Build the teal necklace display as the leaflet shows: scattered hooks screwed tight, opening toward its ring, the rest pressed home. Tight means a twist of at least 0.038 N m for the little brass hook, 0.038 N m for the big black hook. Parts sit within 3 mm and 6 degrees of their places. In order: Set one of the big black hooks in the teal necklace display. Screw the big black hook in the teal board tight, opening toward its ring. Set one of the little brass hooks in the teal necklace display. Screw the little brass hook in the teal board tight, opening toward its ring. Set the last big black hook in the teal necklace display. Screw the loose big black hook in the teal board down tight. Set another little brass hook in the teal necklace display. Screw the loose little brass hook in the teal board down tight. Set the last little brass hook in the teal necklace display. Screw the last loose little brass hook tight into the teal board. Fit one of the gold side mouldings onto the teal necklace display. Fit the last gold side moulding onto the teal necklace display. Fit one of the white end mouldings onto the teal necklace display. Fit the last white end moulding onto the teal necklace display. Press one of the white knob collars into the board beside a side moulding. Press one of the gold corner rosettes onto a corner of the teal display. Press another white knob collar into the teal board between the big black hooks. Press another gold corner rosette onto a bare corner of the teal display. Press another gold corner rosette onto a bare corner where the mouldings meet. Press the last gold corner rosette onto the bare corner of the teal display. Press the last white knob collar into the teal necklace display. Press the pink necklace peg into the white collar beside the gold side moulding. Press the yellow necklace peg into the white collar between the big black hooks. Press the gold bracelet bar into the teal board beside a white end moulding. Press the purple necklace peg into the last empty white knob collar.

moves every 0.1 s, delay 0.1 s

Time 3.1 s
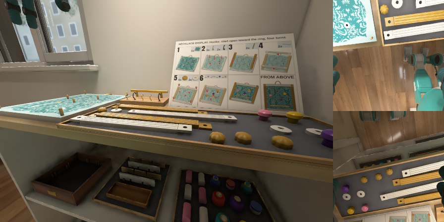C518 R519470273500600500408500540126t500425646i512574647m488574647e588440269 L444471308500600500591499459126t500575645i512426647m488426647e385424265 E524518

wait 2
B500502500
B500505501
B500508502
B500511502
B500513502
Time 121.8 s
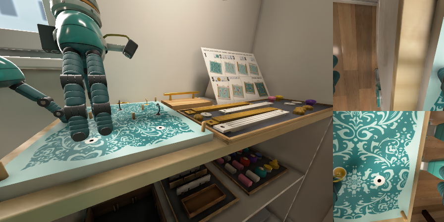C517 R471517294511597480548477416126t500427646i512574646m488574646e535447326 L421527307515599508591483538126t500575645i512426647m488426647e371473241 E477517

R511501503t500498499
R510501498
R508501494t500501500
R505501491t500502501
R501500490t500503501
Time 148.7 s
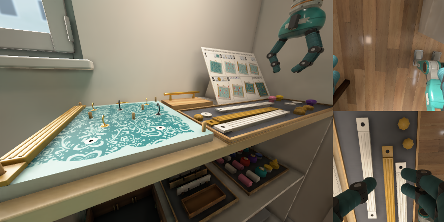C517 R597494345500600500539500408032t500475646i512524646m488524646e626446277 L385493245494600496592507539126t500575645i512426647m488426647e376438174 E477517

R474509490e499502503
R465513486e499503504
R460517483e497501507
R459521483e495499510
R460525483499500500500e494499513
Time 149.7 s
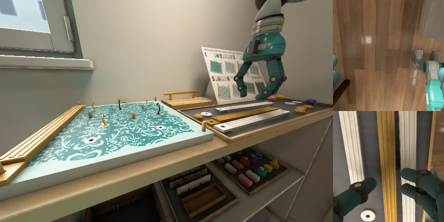C517 R561514331501600500539499408032t500475646i512524646m488524646e621446287 L385493245494600496592507539126t500575645i512426647m488426647e376438174 E477517

R493507497
R498502499
hold
hold
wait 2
R501507503
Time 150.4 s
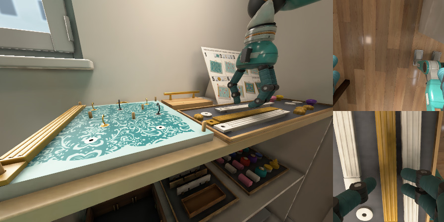C517 R557518329500600499539499408032t500475646i512524646m488524646e620446290 L385493245494600496592507539126t500575645i512426647m488426647e376438174 E477517

R501514505501501500500
R501515504
R500512501
R500508500
hold
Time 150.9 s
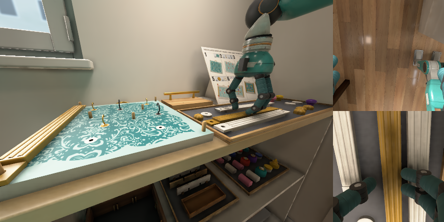C517 R558523330500600500538500408032t500475646i512524646m488524646e619447291 L385493245494600496592507539126t500575645i512426647m488426647e376438174 E477517

R498500504
R497500507
R496500509
R497500508
R499502503
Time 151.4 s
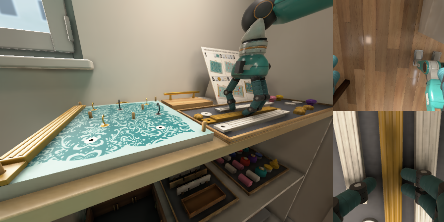C517 R557524332500600500538500408032t500475646i512524646m488524646e618447293 L385493245494600496592507539126t500575645i512426647m488426647e376438174 E477517

R501504499
R501506498
R501506499
R500504499
hold
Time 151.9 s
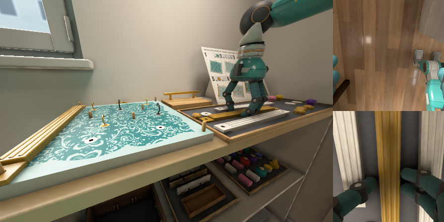C517 R556526333500600500538500408032t500476645i512524646m488524646e617448294 L385493245494600496592507539126t500575645i512426647m488426647e376438174 E477517

hold
Rt500504500i500496500m500496500
Rt500505500
Rt500505500i500496500m500496500
Rt500501500i500500501m500501500
Rt500508497i500494498m500495498
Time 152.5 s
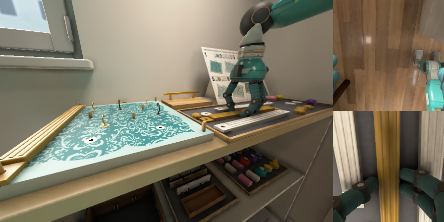C517 R556526333500600500538500408026t500479646i512522647m488521647e617448294 L385493245494600496592507539126t500575645i512426647m488426647e376438174 E477517

Rt500516494i500488496m500488496
Rt500521491i500483494m500484495
hold
Rt500520491i500483494m500484495
hold
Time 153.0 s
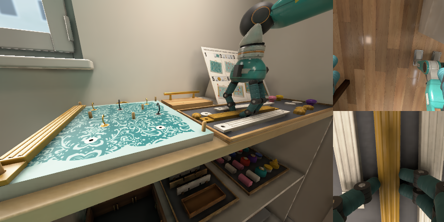C517 R556526333500600500538500408023t500481645i512521646m488520646e617448294 L385493245494600496592507539126t500575645i512426647m488426647e376438174 E477517

hold
R500492500
R499484500500501500500
R493480501500507500500
R487480502500513500500
R482482503500516500500
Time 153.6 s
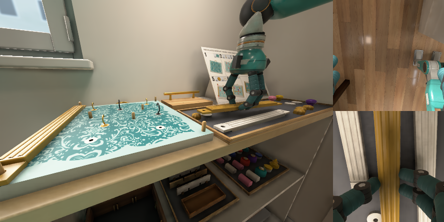C517 R554520333500600500532500405022t500481645i512521646m488520646e617447294 L385493245494600496592507539126t500575645i512426647m488426647e376438174 E477517

R481485504500517500500
R479487504500518500500
R478490503500519500500e485497516
R478494503500519500500e483495516
R477496504500518500500
